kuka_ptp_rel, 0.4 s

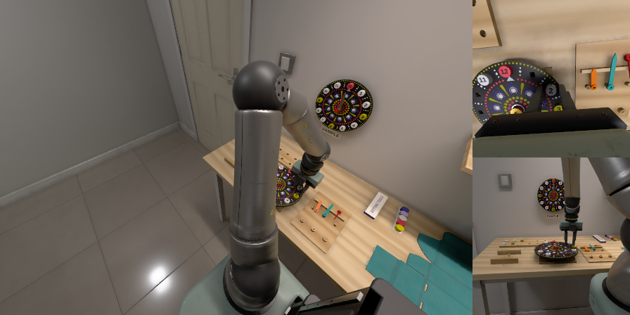R joints 33 29 -52 127 37 39 -22, 134 -388 53, 1 -2 -100, -100 -2 -1, 31. Torso joints 459. Base. Camera -7 97 672, 53 -46 -72, -66 -76 0

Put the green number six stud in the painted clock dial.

PTP_REL {A1 -2.11, A2 -1.20, A3 -2.03, A4 -1.25, A5 -2.39, A6 2.19, A7 2.62}
